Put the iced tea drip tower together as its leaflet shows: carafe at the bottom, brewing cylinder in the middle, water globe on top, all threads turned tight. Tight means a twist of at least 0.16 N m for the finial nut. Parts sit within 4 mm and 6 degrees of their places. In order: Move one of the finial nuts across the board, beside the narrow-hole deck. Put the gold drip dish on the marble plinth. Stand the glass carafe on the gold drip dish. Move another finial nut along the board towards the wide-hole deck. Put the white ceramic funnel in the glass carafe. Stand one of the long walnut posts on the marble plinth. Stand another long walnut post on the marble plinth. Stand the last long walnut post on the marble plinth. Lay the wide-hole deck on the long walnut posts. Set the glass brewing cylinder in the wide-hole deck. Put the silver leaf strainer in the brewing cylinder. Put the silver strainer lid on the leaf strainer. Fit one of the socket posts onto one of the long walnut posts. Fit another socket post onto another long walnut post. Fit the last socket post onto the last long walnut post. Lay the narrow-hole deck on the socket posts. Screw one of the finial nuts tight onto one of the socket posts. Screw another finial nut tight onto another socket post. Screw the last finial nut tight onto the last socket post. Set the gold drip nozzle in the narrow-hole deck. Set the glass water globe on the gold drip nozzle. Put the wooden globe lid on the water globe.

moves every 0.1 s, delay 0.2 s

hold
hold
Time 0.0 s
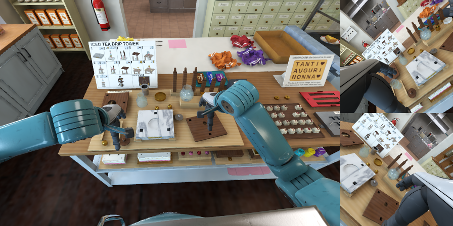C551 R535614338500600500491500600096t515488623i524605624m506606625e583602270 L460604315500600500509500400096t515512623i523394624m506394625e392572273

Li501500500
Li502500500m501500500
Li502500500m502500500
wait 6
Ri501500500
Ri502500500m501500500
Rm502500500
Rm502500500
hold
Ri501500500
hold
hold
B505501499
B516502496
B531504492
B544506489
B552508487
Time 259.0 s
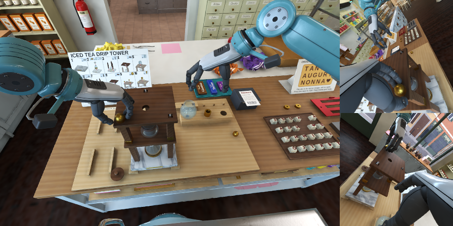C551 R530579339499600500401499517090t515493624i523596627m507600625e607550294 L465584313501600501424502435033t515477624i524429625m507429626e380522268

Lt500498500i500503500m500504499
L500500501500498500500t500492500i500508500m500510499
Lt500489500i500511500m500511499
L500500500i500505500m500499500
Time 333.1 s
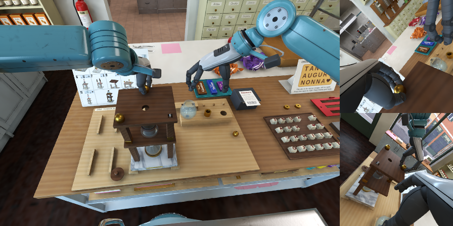C551 R530579339499600500401500517090t515493624i523596627m507600625e607551294 L480583343500600503488503401019t515469624i524436625m506435625e407529293

Lt501491498i499505499m500505499
Lt500501500i500499500m500499500
Lt500501500i500499500m500499500
Lt500501500i500498500m500498500
Lt500501500i500498500m500498500
Lt500505500i500496500m500495500
Lt500506500i500496500
Li499498500m501498500
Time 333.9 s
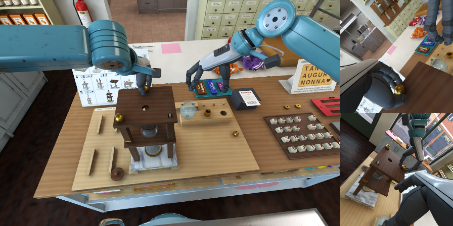C551 R530579339499600500401500517090t515493624i523596627m507600625e607551294 L480583343500600503488503401026t515472624i524432626m506431625e407529293

Lt500502500m501501500
hold
hold
L499500500t500498500i500503500m500502500
Lt500492500i500508500m500507500
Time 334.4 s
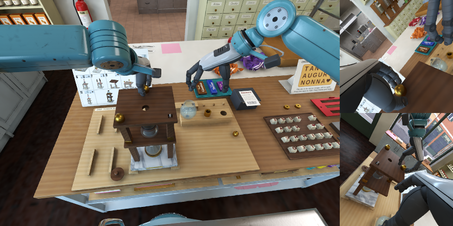C551 R530579339499600500401500517090t515493624i523596627m507600625e607551294 L480583343500600503488503401032t515477624i524430626m507430625e407529293

Lt500491500i500508500m500508500
Lt501493499i500503499m500502499
Lt502485495i499507497m499505497
Lt503474489i498512495m499510494
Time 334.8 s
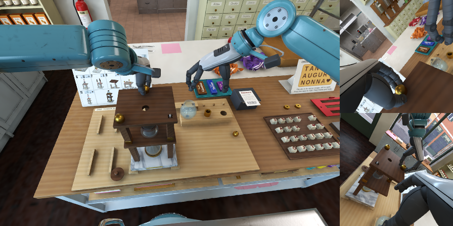C551 R530579339499600500401500517090t515493624i523596627m507600625e607551294 L480583343500600503488503401021t515471624i524434626m507434625e407529293

Lt503473489i498515495m499512495
Lt503473489i497517495m500514495
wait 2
Li498517494
hold
L500500500500506500500
L500500500500513500500
L500500500500516500500
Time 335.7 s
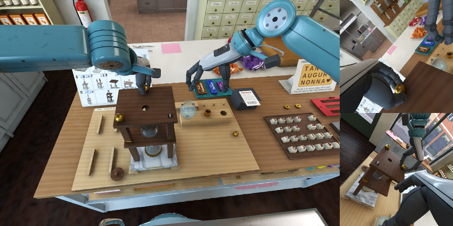C551 R530579339499600500401500517090t515493624i523596627m507600625e607551294 L480583343500600503487503401018t516469624i524435625m506436625e407530292

L500500500500517500500t501472488
L500500500500517500500
L500500500500517500500
L500500500500518500500t497472488m500511495e492498495
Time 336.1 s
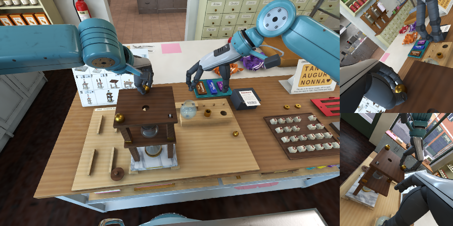C551 R530579339499600500401500517090t515493624i523596627m507600625e607551294 L480583343501600503464503407018t519469624i524435625m506437624e402531290

L500500499500517500500
L501499499500511500500
Lt496473489
hold
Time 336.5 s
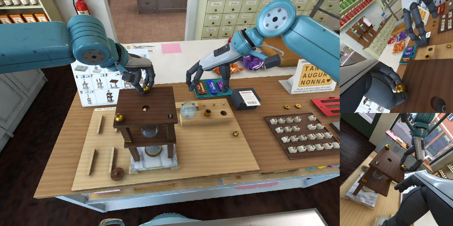C551 R530579339500600500401500517090t515493624i523596627m507600625e607551294 L479583343501600503443503418017t520468623i524434626m506438624e400531289

Lt495473489m500509496
Lt497478492i498515495m500507497
Lt498491498i499506499m500503499
Lt500501500i500499500m500499500
Lt500501500i500499500
L501500500t500501500i500498500m500498500
Lt500502500i500498500m500498500
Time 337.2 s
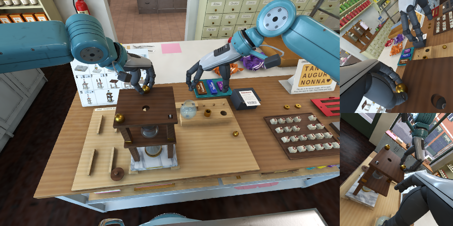C551 R530579339500600500401500517090t515493624i523596627m507600625e607551294 L480583343501600503442503419021t520471624i524432626m505437624e400531289

Lt499505500i500495500m500495500
Lt497508500i500496500m501492500
Lt497506500i500498499m501492500
Lt497503500m501496501
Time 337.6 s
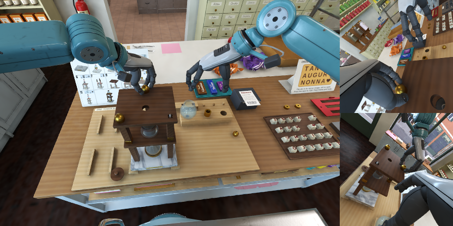C551 R530579339499600500401500517090t515493624i523596627m507600625e607551294 L480583343501600503442503419031t519476624i524428626m505431624e400531289

Lm500500501
hold
Lm500501500
hold
hold
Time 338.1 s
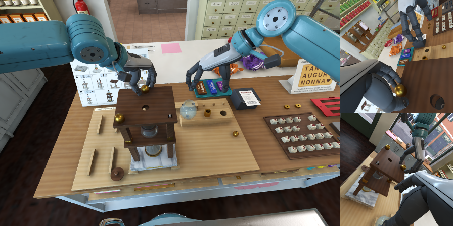C551 R530579339499600500401500517090t515493624i523596627m507600625e607551294 L480583343501600503442503419036t516479624i524428625m506428625e400531289

hold
hold
L500501499
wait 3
R506506501500501500500t500507500i501503498m500494500 L500493500
R513514502500502500500t500512500i501497498m500489500 L500486500
R522525503500504500500t500513500i500496498m500487500 L499478500500501500500
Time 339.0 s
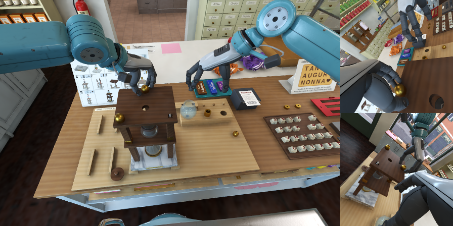C551 R530580339499600500401499517089t515493624i523596627m507600625e608551294 L480583343501600502442503419036t516479624i524428625m506428625e400530289

R530534505500506501500t500513500i500496498m500488500 L497475499500503500500
R537542506500509501500t500513500i500493499m500488500 L491478497499505500500
R541546507500510500500t500510500i500488500m500490500 L483483495499506500500
R542548507501511500500t500503500i500488500m500495500e518506475 L474490493500508500500
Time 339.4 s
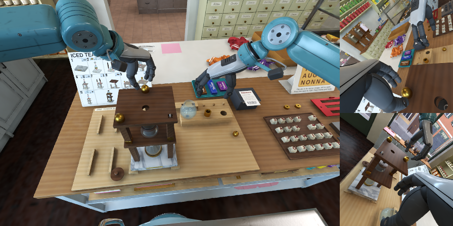C551 R541592341499600500403499524063t515510624i524591625m507584625e615556286 L479574343502600503439503421036t516479624i524428625m506428625e398527287

R542548507501512500500t500502500i500494500m500497500 L467496491500511500500
R542548507501512501500t500502500i500495500 L459503489499515501500
R542549506500512501500t500501500i500499500 L454508487499518501500
R541549506500512500500t501508499i500495499m500495499 L449512486499520501500
